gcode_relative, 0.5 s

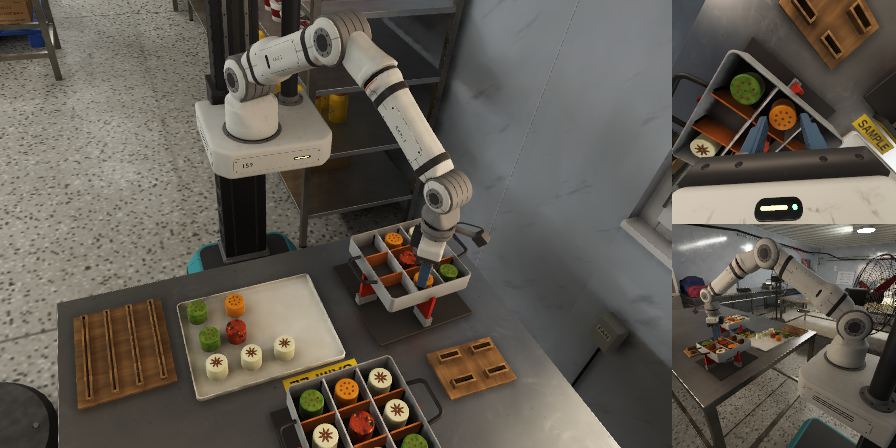R 690 219 135, 0 1 -100, 75 -66 0, 45. Base. Camera 1299 -291 933, -67 32 -67, 36 93 8

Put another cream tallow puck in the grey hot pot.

G91 G1 X6.5 Y-106.0 Z26.7 A-0.2 B0.0 C0.3 S57.5
